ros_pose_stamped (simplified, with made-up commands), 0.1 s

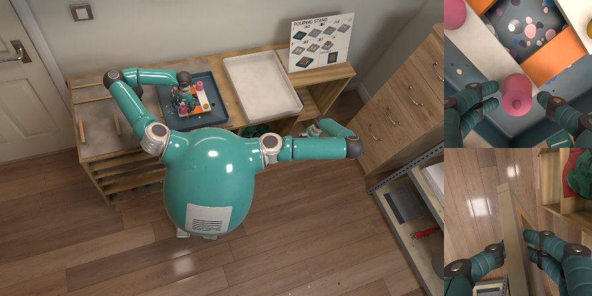R 302 -528 -14, 1 0 -100, 96 27 1, 8, tips 0 -13 144, 12 13 145, -12 11 146. L 391 151 86, 0 0 -100, -37 -93 0, 46, tips 0 32 146, 12 -31 147, -12 -31 147. Base. Camera -543 93 1476, 46 -10 -88, 3 -99 13
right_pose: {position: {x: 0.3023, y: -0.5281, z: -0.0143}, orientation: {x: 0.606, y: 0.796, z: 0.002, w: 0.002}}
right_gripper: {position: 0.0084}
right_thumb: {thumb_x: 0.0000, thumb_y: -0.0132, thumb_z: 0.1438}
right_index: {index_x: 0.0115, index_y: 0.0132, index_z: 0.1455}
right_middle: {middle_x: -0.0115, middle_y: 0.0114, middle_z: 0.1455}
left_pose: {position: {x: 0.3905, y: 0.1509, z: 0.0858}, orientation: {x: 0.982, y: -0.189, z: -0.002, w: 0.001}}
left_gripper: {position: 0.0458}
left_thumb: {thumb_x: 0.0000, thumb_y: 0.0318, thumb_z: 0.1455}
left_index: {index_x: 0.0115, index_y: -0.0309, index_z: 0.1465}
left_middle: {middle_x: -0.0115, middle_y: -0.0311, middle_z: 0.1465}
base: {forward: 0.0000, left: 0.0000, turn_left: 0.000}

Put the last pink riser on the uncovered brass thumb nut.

right_pose: {position: {x: 0.3023, y: -0.5282, z: -0.0139}, orientation: {x: 0.606, y: 0.796, z: 0.002, w: 0.003}}
right_gripper: {position: 0.0004}
right_thumb: {thumb_x: 0.0000, thumb_y: 0.0060, thumb_z: 0.1346}
right_index: {index_x: 0.0115, index_y: -0.0042, index_z: 0.1381}
right_middle: {middle_x: -0.0115, middle_y: -0.0016, middle_z: 0.1395}
left_pose: {position: {x: 0.3905, y: 0.1509, z: 0.1028}, orientation: {x: 0.985, y: -0.172, z: -0.002, w: 0.001}}
left_gripper: {position: 0.0456}
left_thumb: {thumb_x: 0.0000, thumb_y: 0.0320, thumb_z: 0.1455}
left_index: {index_x: 0.0115, index_y: -0.0315, index_z: 0.1464}
left_middle: {middle_x: -0.0115, middle_y: -0.0313, middle_z: 0.1465}
base: {forward: 0.0000, left: -0.0001, turn_left: 0.000}
